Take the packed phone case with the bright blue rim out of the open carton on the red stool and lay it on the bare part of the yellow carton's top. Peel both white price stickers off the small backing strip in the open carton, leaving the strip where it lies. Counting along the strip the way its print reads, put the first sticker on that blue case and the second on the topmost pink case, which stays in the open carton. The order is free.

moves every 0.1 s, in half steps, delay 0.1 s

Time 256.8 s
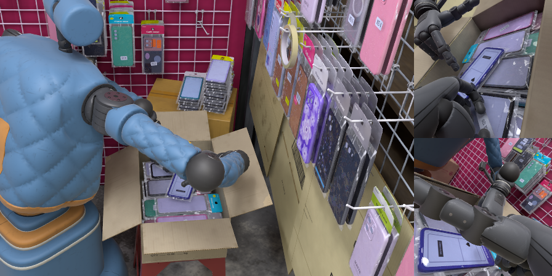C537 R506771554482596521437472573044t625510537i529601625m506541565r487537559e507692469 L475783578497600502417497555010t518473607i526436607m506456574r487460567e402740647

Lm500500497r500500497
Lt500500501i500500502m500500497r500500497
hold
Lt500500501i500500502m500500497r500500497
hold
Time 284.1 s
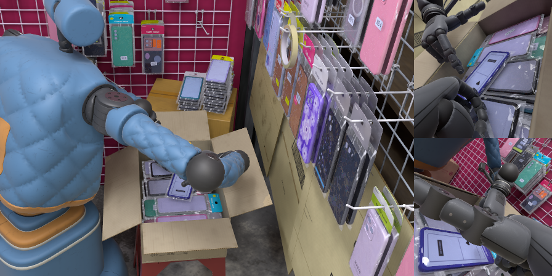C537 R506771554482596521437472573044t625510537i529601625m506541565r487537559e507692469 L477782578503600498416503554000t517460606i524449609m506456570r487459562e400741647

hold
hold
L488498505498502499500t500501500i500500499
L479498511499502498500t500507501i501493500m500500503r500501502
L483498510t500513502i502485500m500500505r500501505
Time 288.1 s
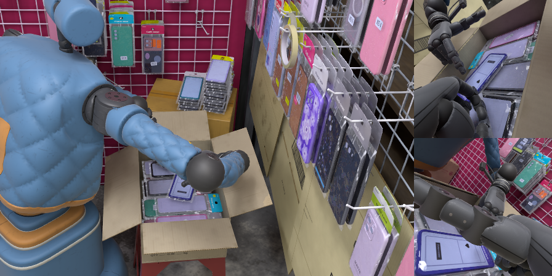C537 R506771554482596521437472573044t625510537i529601625m506541565r487537559e507692469 L474780579507600493417509555000t517466606i525446608m506456567r487458560e396742650

L495494503492500492500t500501501m500500503r500501503
L496494501494500492500t500499500i500499500m500500503e487502509
L498496501495498495500i500497500m500500503r500500502
L498498501497500497500i500501500r500500502
Li500498500
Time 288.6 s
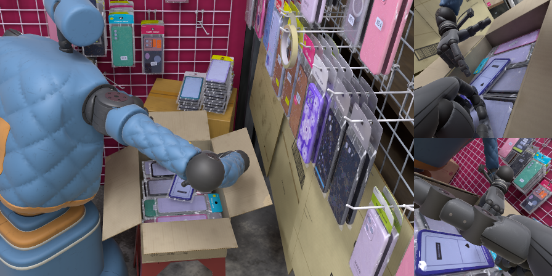C537 R506771554482596521437472573044t625510537i529601625m506541565r487537559e507692469 L473780580514598487418519554000t517466607i525443609m506456572r487459563e391744652

L498498499498500499500m500500501
Lr500500501
Lm500500501
L496496499502498501500t500501500
L494492500504496501500
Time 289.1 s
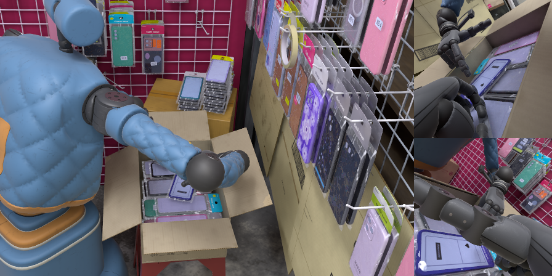C537 R506771554482596521437472573044t625510537i529601625m506541565r487537559e507692469 L473780580514598487417519553000t517465607i525442609m506456573r487459565e390744652

L492490500504496501500
L491490502504496501500
L493490502501494502500t500499500i500501500m500500499r500500499
L493490502503494503500
L492490500504496501500m500500498r500500498
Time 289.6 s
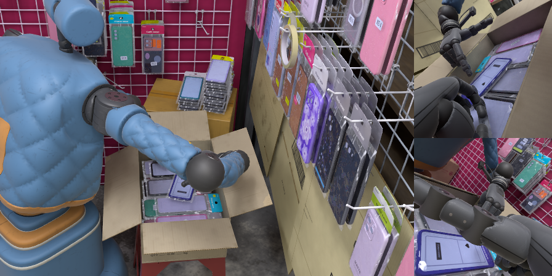C537 R506771554482596521437472573044t625510537i529601625m506541565r487537559e507692469 L471778580512599490415516550000t517466607i525443609m506456573r487459565e391745652

L492490500504496501500
L491492502503494503500
L492490500503494503500
L494492500m500500501r500500501
hold
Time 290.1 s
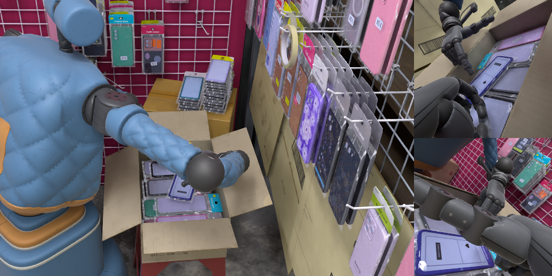C537 R506771554482596521437472573044t625510537i529601625m506541565r487537559e507692469 L470776581511599494412513546000t517465607i525443609m506456571r487459563e391745651

Lt500501500
Li500499500m500500501r500500501
hold
Li500498501
Li500498501
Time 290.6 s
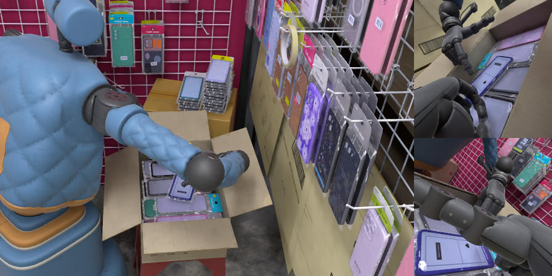C537 R506771554482596521437472573044t625510537i529601625m506541565r487537559e507692469 L470776581511599494412513546000t517466607i525442609m506456573r487459565e391745651

Li500498501
Li500498501
Li500498501
Li500498501
Li500498501
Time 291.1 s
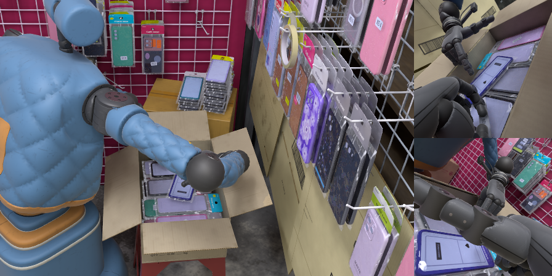C537 R506771554482596521437472573044t625510537i529601625m506541565r487537559e507692469 L470776581511599494412513546002t517466607i525439610m506456573r487459565e391745651

Li500498501
Li500498501
Li500498501
Li500498501
hold
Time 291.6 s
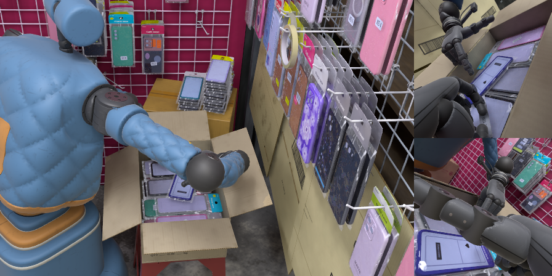C537 R506771554482596521437472573044t625510537i529601625m506541565r487537559e507692469 L470776581511599494412513546003t517466607i525436612m506456573r487459565e391745651

Li500499501
hold
Li500497503
Li500498503
Li500498503
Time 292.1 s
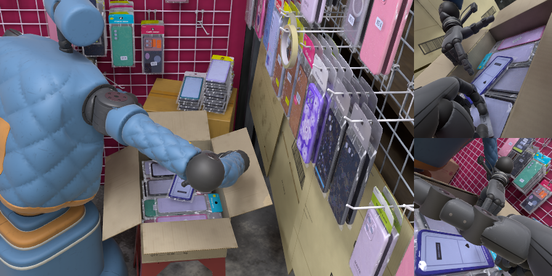C537 R506771554482596521437472573044t625510537i529601625m506541565r487537559e507692469 L470776581511599494412513546005t517466607i526433615m506456573r487459565e391745651

L498498499i500498502
Li500497502
Li500497502
Li500497502
Li500497502
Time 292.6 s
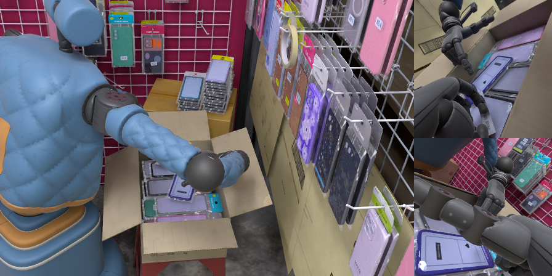C537 R506771554482596521437472573044t625510537i529601625m506541565r487537559e507692469 L470776581511599494412513546007t517466607i526430618m506456573r487459565e391745651

Li500497502
Li500497502
Li500496502
Li500496502
hold
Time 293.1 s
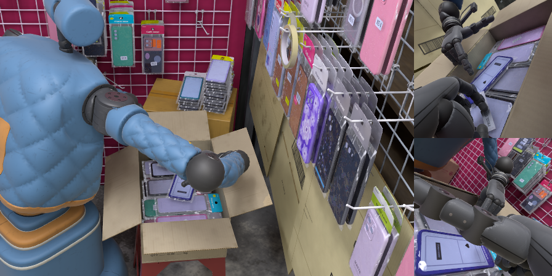C537 R506771554482596521437472573044t625510537i529601625m506541565r487537559e507692469 L470776581511599494412513546009t517466607i526424621m506456573r487459565e391745651

Li500500501
Li500503499
Li499505498
Li500503498
Li500502498
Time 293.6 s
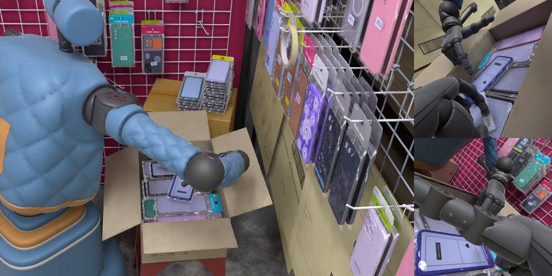C537 R506771554482596521437472573044t625510537i529601625m506541565r487537559e507692469 L470776581511599494412513546008t517466607i526427621m506456573r487459565e391745651

hold
Li500499499
Li500497501
Li500497502
Li500499502
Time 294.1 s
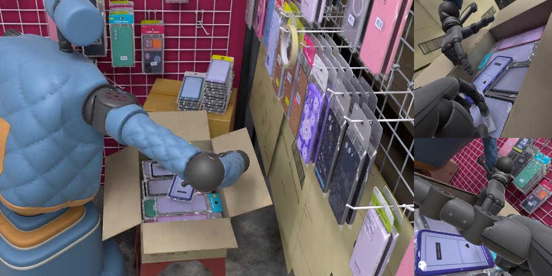C537 R506771554482596521437472573044t625510537i529601625m506541565r487537559e507692469 L470776581511599494412513546009t517466607i526425621m506456573r487459565e391745651

Li500500502
Li500501501
Li500502500
Li500502499
Li500501498
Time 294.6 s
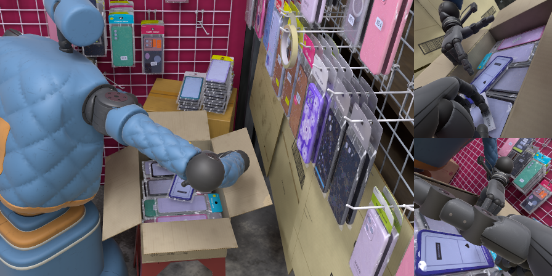C537 R506771554482596521437472573044t625510537i529601625m506541565r487537559e507692469 L470776581511599494412513546009t517466607i526426622m506456573r487459565e391745651

Li500499498
Li500498498
Li500497499
Li500498500
Li500499502
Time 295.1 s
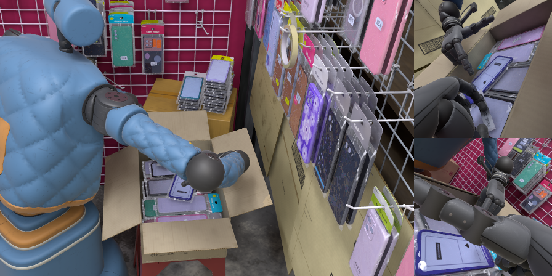C537 R506771554482596521437472573044t625510537i529601625m506541565r487537559e507692469 L470776581511599494412513546009t517466607i526424619m506456573r487459565e391745651

Li499503502
Li499506502
Li499507501
hold
Li500500499
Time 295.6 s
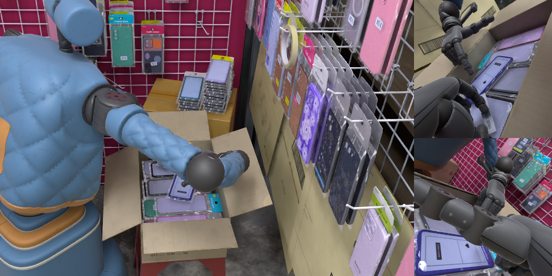C537 R506771554482596521437472573044t625510537i529601625m506541565r487537559e507692469 L470776581511599494412513546006t517466607i526430622m506456573r487459565e391745651

Li500494498
hold
Li500494498
Li500493499
Li500495500
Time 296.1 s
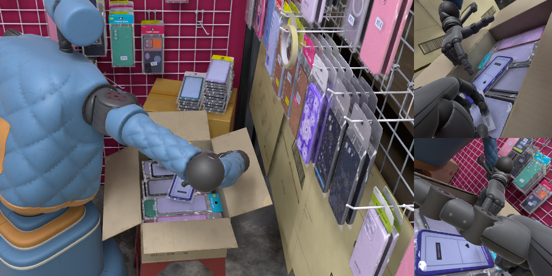C537 R506771554482596521437472573044t625510537i529601625m506541565r487537559e507692469 L470776581511599494412513546009t517466607i526424620m506456573r487459565e391745651

Li500498502
Li499506502
Li499506502
Li499507501
Li499507500
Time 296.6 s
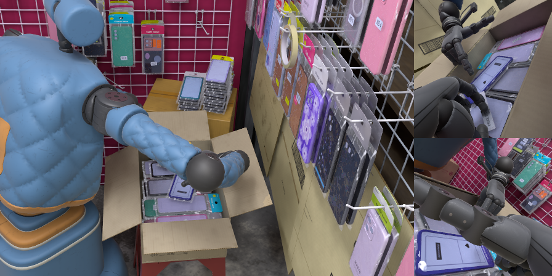C537 R506771554482596521437472573044t625510537i529601625m506541565r487537559e507692469 L470776581511599494412513546009t517466607i526425622m506456573r487459565e391745651

hold
Li500502498
Li500495498
hold
Li501493499
